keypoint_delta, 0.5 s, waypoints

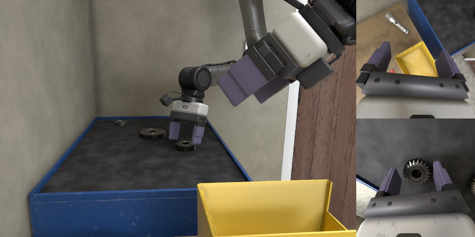R 20 253 826, -17 96 -24, -82 0 57, 68. L 94 53 398, -67 67 34, 54 12 83, 94. Base. Camera 290, 0 23 97, 100 0 0

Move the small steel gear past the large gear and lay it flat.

R500518500500499500500499500 B500500500
